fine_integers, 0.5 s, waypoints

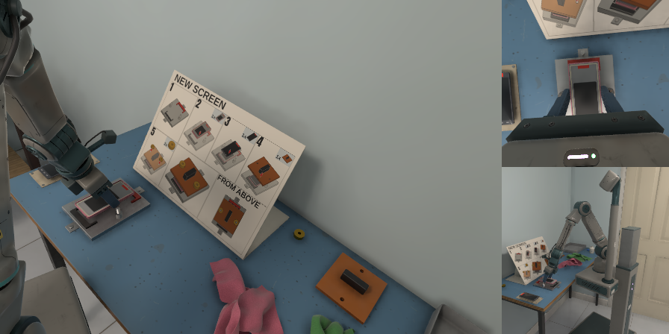R 294 381 47, 36 9 -93, 25 -97 0, 58. Camera 171 -240 673, 52 56 -64, 80 -57 15
29446,38112,4700,-30176,-3808,-5747,5819

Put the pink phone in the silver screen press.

29497,38109,3969,-30171,-3812,-5764,4824
